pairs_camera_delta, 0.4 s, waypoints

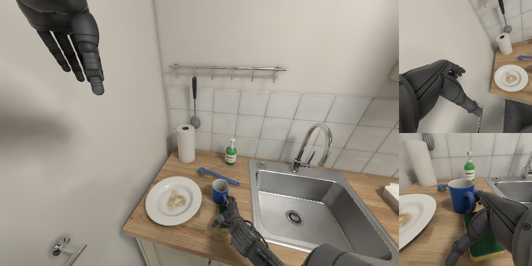R 86 338 650, -55 41 73, 53 -51 68, 81, tips 12 -32 89, 17 110 89, 3 111 90, -11 111 88, -26 105 69. L -155 -79 225, 0 87 50, 52 43 -74, 81, tips 13 10 103, 18 -89 104, 3 -90 105, -11 -90 102, -24 -88 86. Camera 664, 0 -86 -50

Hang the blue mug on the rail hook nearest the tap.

R: position x=-62 y=-4 z=+11 rotation rx=-0.1 ry=+12.9 rz=+3.6 thumb thumb_x=+0 thumb_y=+0 thumb_z=+0 index index_x=+2 index_y=-1 index_z=+1 middle middle_x=+0 middle_y=-1 middle_z=+1 little little_x=+0 little_y=+0 little_z=+0 | L: position x=-1 y=+0 z=+0 rotation rx=+0.1 ry=+0.1 rz=+0.0
